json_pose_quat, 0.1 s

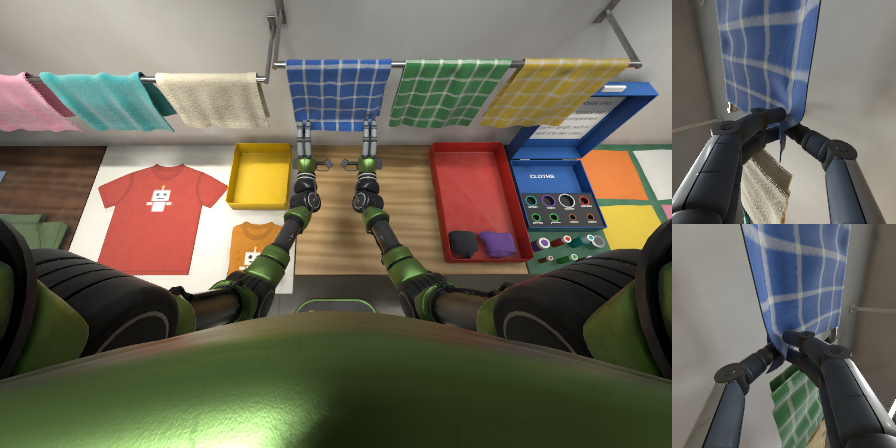R 653 -99 381, 71 0 71, -71 0 71, 0, tips 0 -8 147, 12 7 148, -12 6 148. L 655 94 378, 71 -1 70, 70 0 -71, 0, tips 0 4 142, 12 -6 144, -12 -7 144. Base. Head 0 69. Camera 90 0 1015, 36 0 -93, 0 -100 0
{"right": {"position": [0.653, -0.099, 0.381], "rotation": [0.652, 0.273, 0.269, 0.654], "gripper": 0.000, "thumb": [0.000, -0.008, 0.147], "index": [0.012, 0.007, 0.148], "middle": [-0.012, 0.006, 0.148]}, "left": {"position": [0.655, 0.094, 0.378], "rotation": [0.651, -0.270, 0.273, -0.655], "gripper": 0.000, "thumb": [0.000, 0.004, 0.142], "index": [0.012, -0.006, 0.144], "middle": [-0.012, -0.007, 0.144]}, "base": [0.000, 0.000, 0.000], "head": [0.001, 1.199]}

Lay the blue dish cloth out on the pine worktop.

{"right": {"position": [0.649, -0.099, 0.379], "rotation": [0.650, 0.278, 0.276, 0.651], "thumb": [0.000, 0.016, 0.134], "index": [0.012, -0.011, 0.139], "middle": [-0.012, -0.011, 0.139]}, "left": {"position": [0.651, 0.095, 0.376], "rotation": [0.649, -0.278, 0.280, -0.650], "thumb": [0.000, -0.007, 0.136], "index": [0.012, 0.002, 0.140], "middle": [-0.012, 0.002, 0.140]}, "head": [0.002, 1.197]}
